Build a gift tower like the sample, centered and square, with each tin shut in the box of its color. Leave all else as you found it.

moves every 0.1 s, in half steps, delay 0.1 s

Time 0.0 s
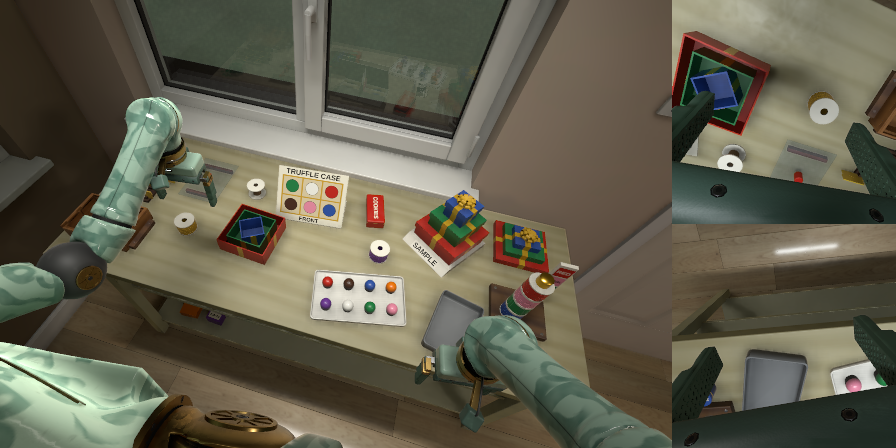C552 R564673294500600500401500515110e559569240 L424658389500600500401500515110e402630326

hold
L500498500
L506492503501500499500
L516484510506502497500
R499498499 L527476515510504496500e485490519
L534470517510504496500e478484526
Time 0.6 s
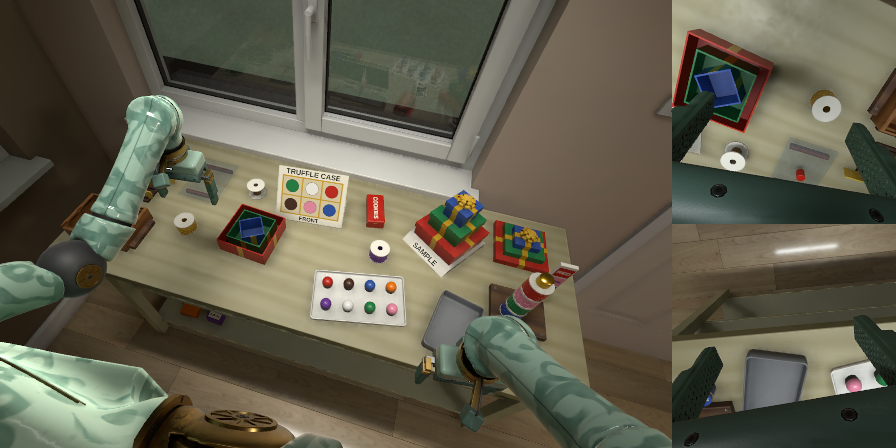C552 R564673294500600500401500515110e559569240 L426656390501600501401500516110e401630326

L540466517511504494500e473480530
L543468514511504494500e469474534
L540474511508504494500e465470536
L531484508e461464537
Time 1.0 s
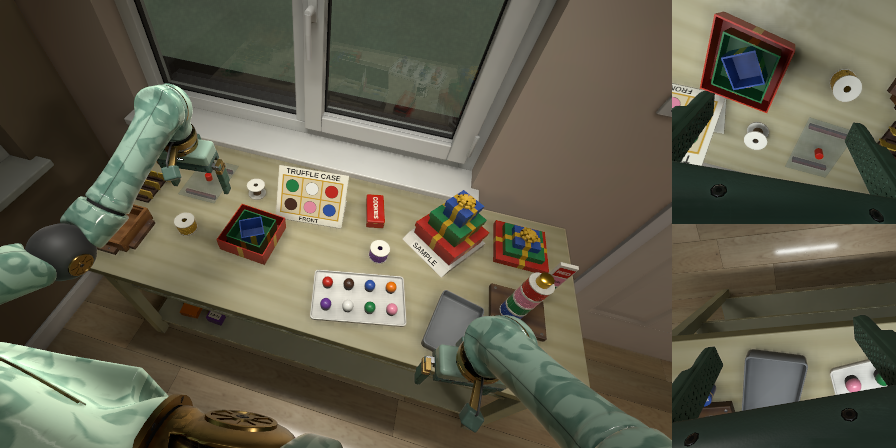C552 R563673294500600500401500515110e559569240 L434650393504599509402502519110e396625332

L520496505501498499500e457462539
L506508506497492500500e451458539
L487518507493486501500e448456536
L468524510492480503500e445454533
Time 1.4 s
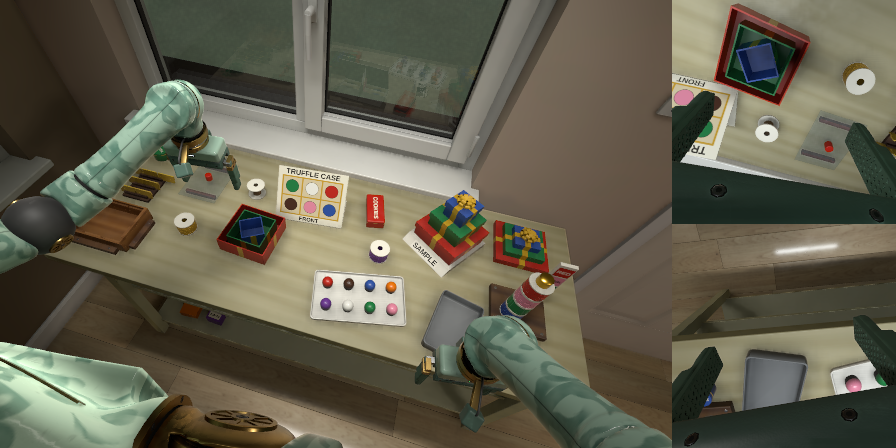C552 R564673294500600500401500515110e559569240 L439648395504599511402502518110e388617340

L451528516490474502500e445454530
L437528522490468502500e446456523
L428526525490464502500e449458520
L424520526492462500500e451462516
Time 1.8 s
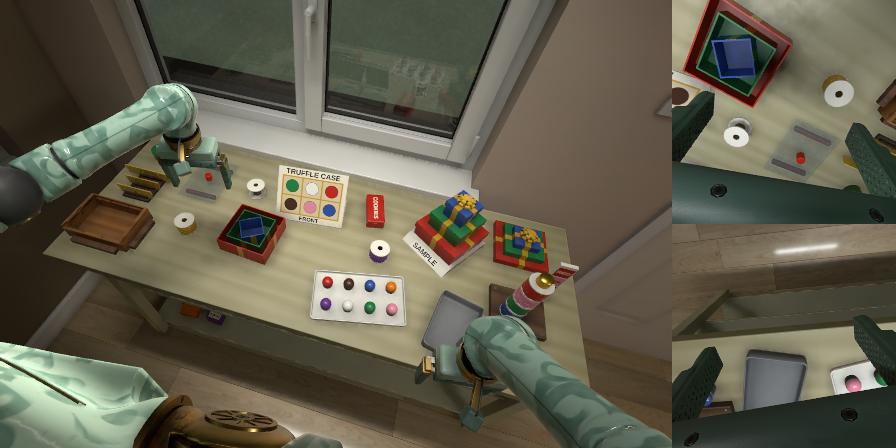C552 R563673294500600500401500515110e559569240 L430654398501600505400501500110e377608346

L425516528494464500500e455464512
L432510526497468500500e463468509
L444506520497472500500e472476506
L456502516499478499500e477484503
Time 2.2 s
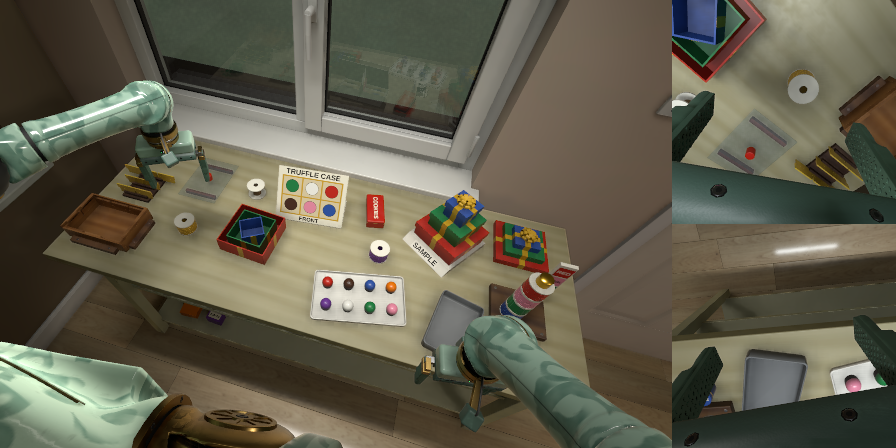C552 R563673294500600500401500515110e559569240 L417657403500600501403500477110e368601349

L470502510499488499500e486490503
L487500504500496500500
L497500500
hold
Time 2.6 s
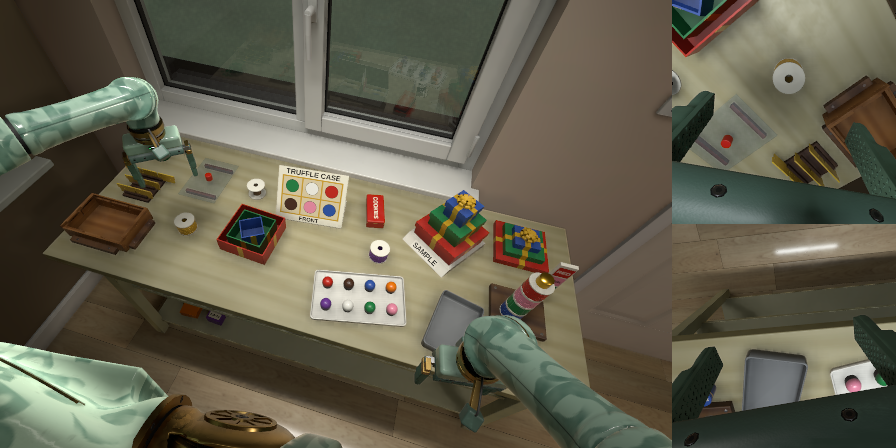C552 R563673294500600500401500515110e559569240 L409658406500600500407500464110e365598349

hold
hold
R492504506499496501500
R476512519499490504500e509536503
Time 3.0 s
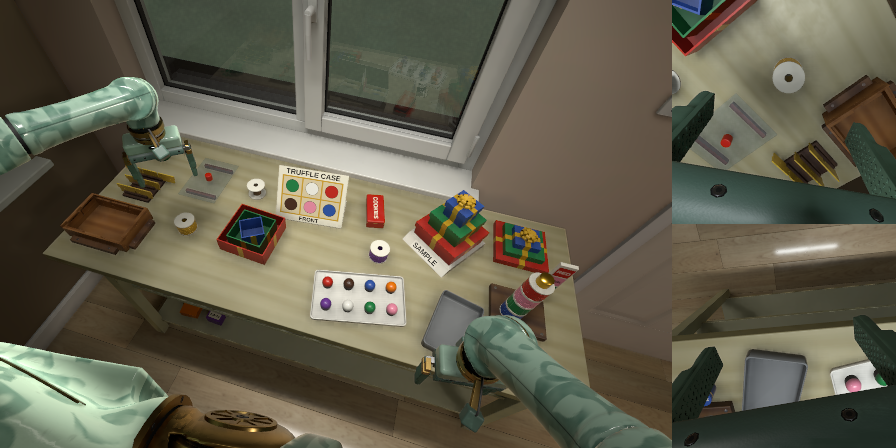C552 R563673294500600500401500515110e559569240 L409658406500600500407500464110e365598349

R457520539499482507500e513564507
R440522561499472510500e514586522
R429516581499462507500e513600541 Le499504501
R426504598500456503500e508598558
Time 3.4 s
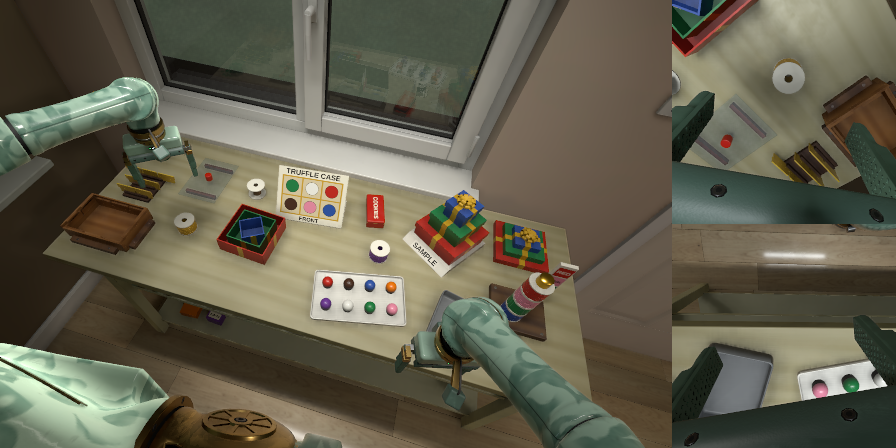C552 R554677303494600498400494499110e561580242 L409658406500600500407500464110e364599349

R432488604503456497500e501582571
R442480594504460493500e494566575
R456478574506468491500e492542562
R474484544504480493500
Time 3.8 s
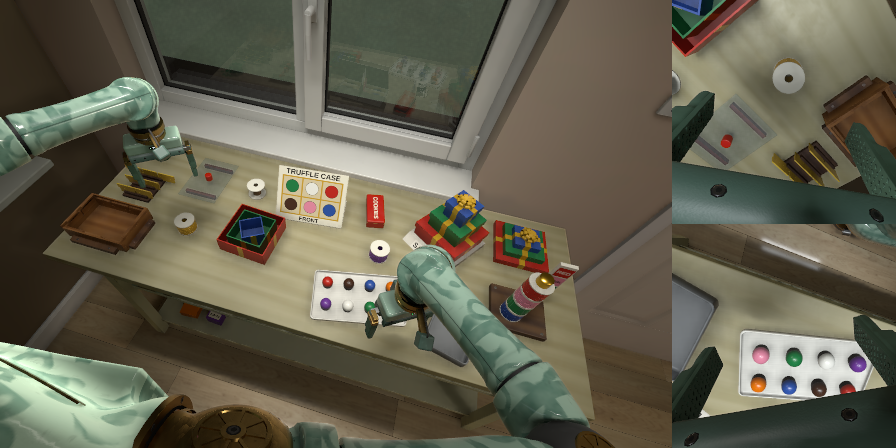C552 R540674324498600499405497469110e561598256 L409658406500600500407500464110e365599349

R490490518
hold
hold
hold
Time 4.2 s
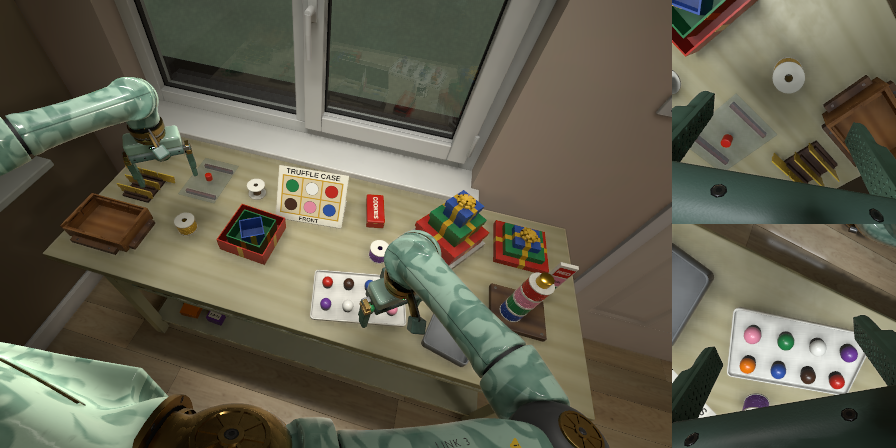C552 R538673328500600500407500463110e561601261 L409658406500600500407500464110e365598349

R482496510500494500500
R462492524500486500500
R434488545500476500500
R414484559500468500500
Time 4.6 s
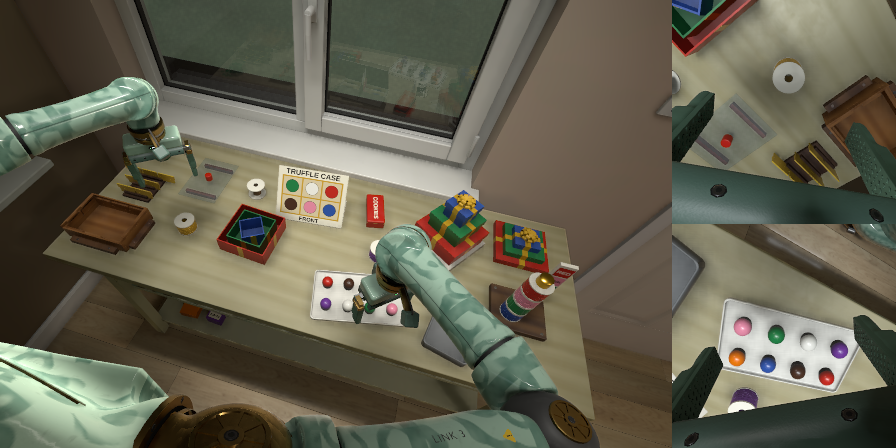C552 R533672331500600500410500457110e560603264 L409658406500600500407500464110e365598349

R400480568500462500500
R395480570500460500500
R392480570500458500500
R393478572500458500500
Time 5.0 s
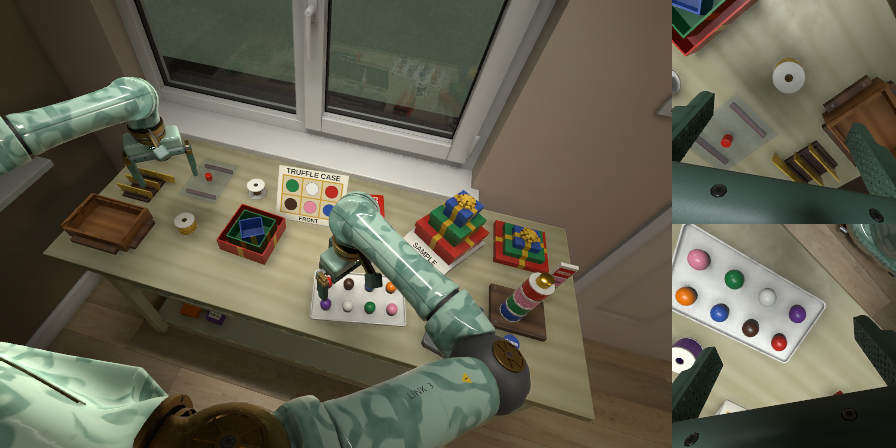C552 R513668346500600500425500434110e553611282 L409658406500600500407500464110e365598349

R393478572500460500500
R393478572501460501500
R396480569501462501500
R405480566501464501500
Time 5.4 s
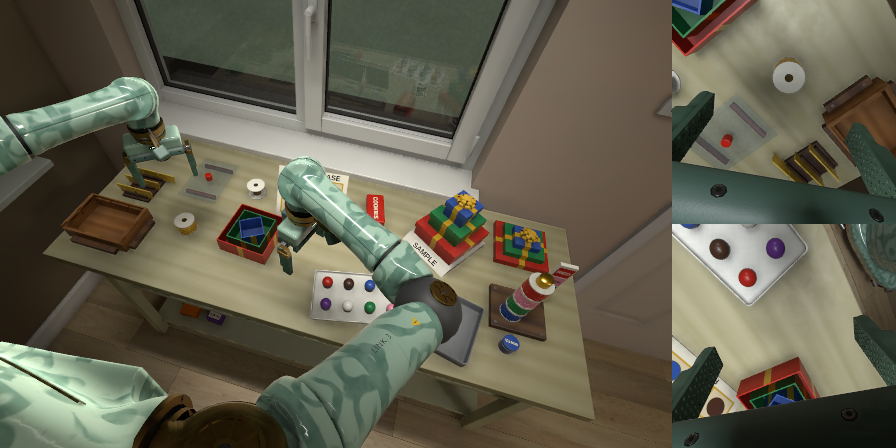C552 R491664361500600499447499415110e539613303 L409658407500600500407500464110e365598349

R424484552501470501500
R448490533501480501500
R476496516503490500500
R493498504
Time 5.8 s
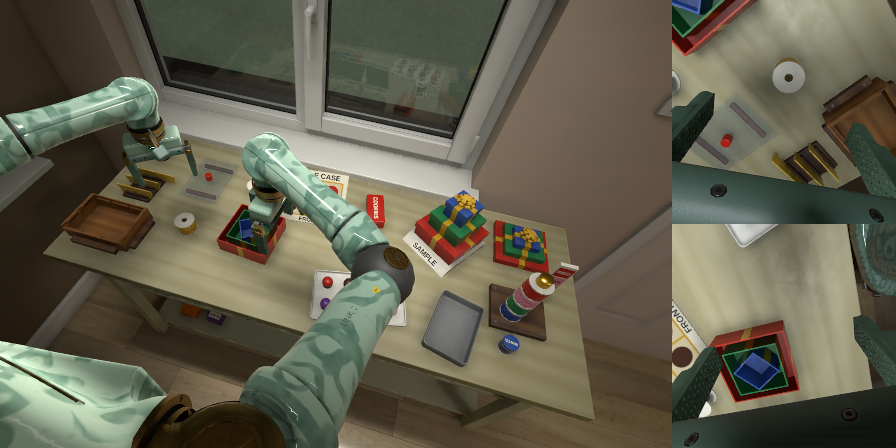C552 R476661371500600499464499407110e524613316 L409658407500600500407500464110e365598349

hold
hold
R501500499
R501508499e503502503 L500506500e499510501
R501520499e506506506 L501520499e497528503
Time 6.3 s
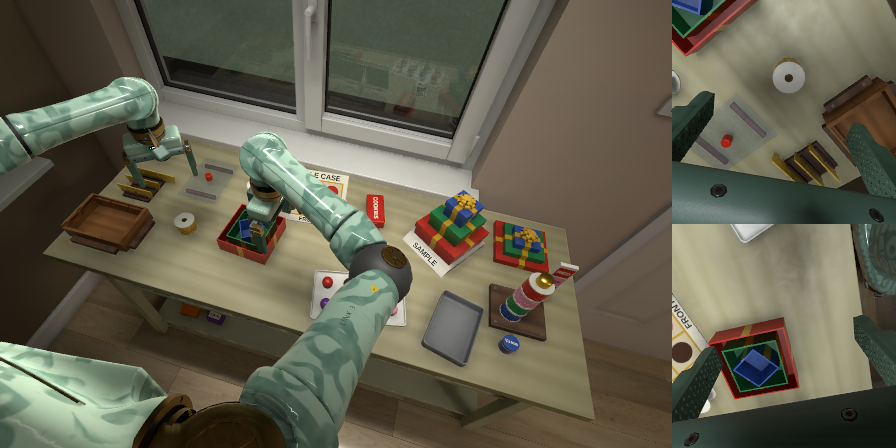C552 R476661371500600500465500406110e523613316 L409658406500600500407500464110e365598349

R500534500497500500500e509518508 L501536499e494548506
R501544501e509528511 L500546500e493556507
R500556500e509536508 L499556499e493562507
R500546500e510534507 L500546500499500499500e493552507
